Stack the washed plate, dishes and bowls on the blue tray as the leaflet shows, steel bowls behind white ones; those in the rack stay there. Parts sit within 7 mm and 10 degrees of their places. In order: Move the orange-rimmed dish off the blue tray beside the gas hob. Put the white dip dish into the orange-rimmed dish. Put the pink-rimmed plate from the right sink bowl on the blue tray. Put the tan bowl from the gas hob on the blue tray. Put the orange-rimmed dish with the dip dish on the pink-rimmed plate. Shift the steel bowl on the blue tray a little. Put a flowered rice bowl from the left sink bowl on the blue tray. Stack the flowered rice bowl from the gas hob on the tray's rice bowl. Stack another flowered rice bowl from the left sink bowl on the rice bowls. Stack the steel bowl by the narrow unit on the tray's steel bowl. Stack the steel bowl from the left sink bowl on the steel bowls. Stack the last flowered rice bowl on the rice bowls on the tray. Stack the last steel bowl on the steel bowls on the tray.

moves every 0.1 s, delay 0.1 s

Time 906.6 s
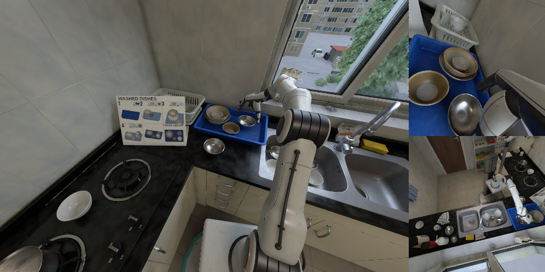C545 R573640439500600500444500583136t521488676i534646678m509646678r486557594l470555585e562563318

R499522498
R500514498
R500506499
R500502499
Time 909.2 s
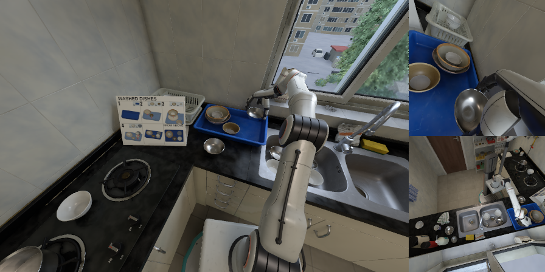C545 R585634441500600500443500582113t521499677i534634678m509634678r486558583l470557575e568570322

hold
R500501499r500502498l500501498
R500510499
R500521498
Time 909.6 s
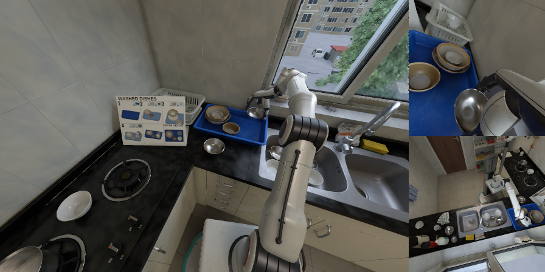C545 R586635441500600500443500583113t521499677i534634678m509634678r486560580l469559572e568570322

R500528498
R500528499
R500522499
R500513499
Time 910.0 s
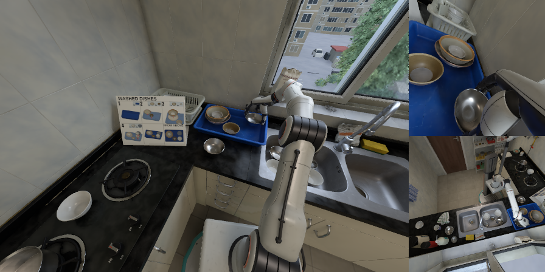C545 R586647441500600500443500582113t521499677i534634678m509634678r486560579l469559572e569571322

hold
R500500499
hold
hold
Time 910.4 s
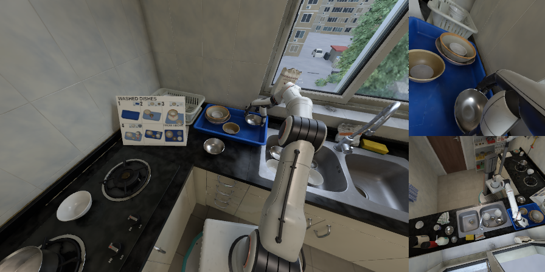C545 R586650441500600500443500582113t521499677i534634678m509634678r486560579l469559572e569572323

Rt501512501i499493501m500494500r500501500
Rt500504500i500498500m500498500
Rt500499500i500501500m500501500r500499500
Rt500499500m500502500r500499500
Rt500499500i500502500m500502500
Rt500498500i500502500m500503500
Rt500495500i500506500m500506500r500500502l500499502
Rt500492500i500506500m500507500r500499502
Rt500495500i500505500r500498508l501498507
Rr500499506l501499505
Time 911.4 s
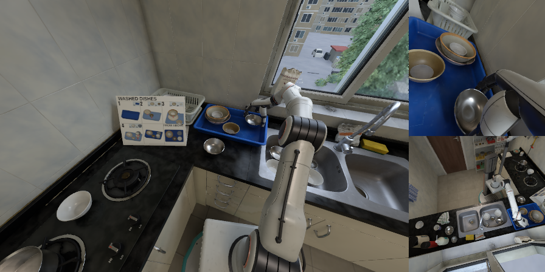C545 R586650441500600500443500582128t521492676i534642678m509641678r486559581l468558573e569572323

Rt500499500r500499504l502497505
Rr500500503l501499506
R500498499l501499506
Rr500500503l500501504
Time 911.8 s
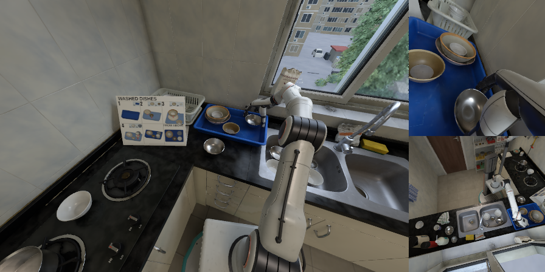C545 R586650441500600500443500583132t521490677i534644678m509643678r486558587l470555580e569572323

R500496499r499500503l500500502
R500486499r499500503
R501476497r500500503
R507472487
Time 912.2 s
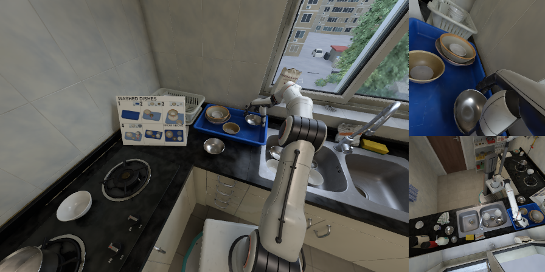C545 R586647441500600500443500583133t521489677i534644678m509643678r486558592l469555585e569571322

R514475474
R522483462500501500500
R526492454499501500500
R528497451499501500500
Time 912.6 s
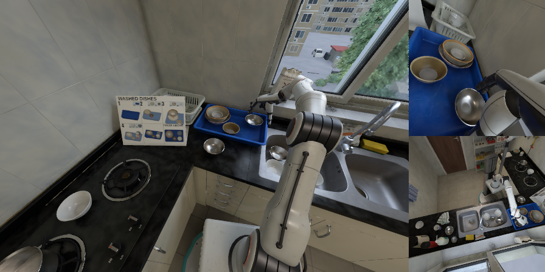C545 R591637432501600501444499583133t521489677i534644678m509643678r486558593l470555585e569562314

R527497451499501500500
R527498451
R528499450498501500500
R528500450498501501500
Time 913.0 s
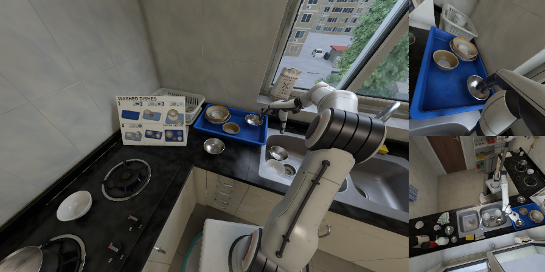C545 R603637411501600502445499584133t521489677i534644678m509643678r486558593l470555585e570551301

R528499452498501501500
R530499452498501500500
R530499453
R531500453498501500500
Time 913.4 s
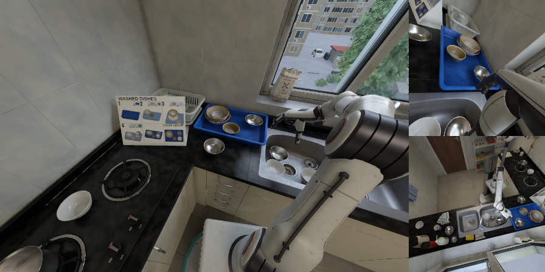C545 R616636390500600501447499585133t521489677i534644678m509643678r486558593l470555585e572546290

R532499455
R535499457498501500500
R538500459
R542500462499501500500
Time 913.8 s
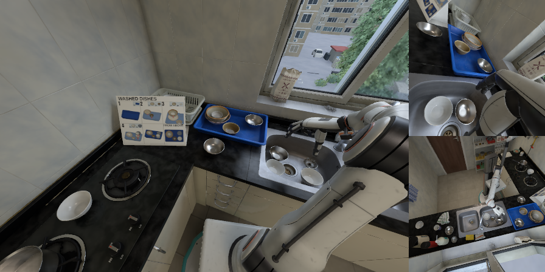C545 R630636371500600501448499586133t521489677i534644678m509643678r486558593l470555585e575544283

R544502468499501500500
R545512474
R541524480498501500500
R531537485
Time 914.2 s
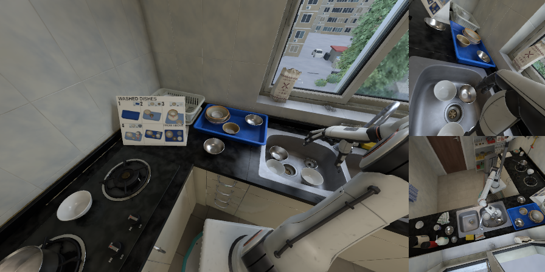C545 R649638357500600501449499586133t521489677i534644678m509643678r486558593l470555585e584548281

R521547490
R512553494
R506550497
R501541498
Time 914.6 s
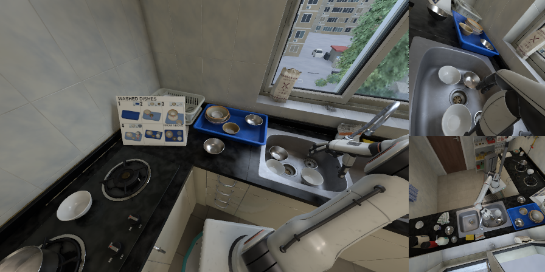C545 R659657352499600499450500587133t521489677i534644678m509643678r486558593l470555585e595557283

R499530499
R499514500
R499504500
hold
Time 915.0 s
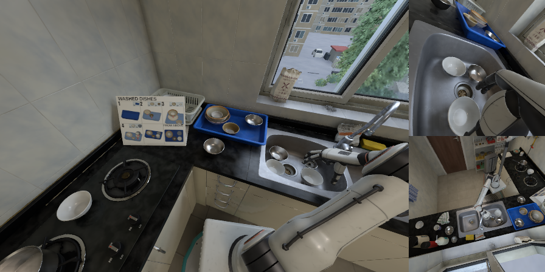C545 R660671352499600499450501587133t521489677i534644678m509643678r486558593l470555585e599562285

hold
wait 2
R498498500
hold
hold
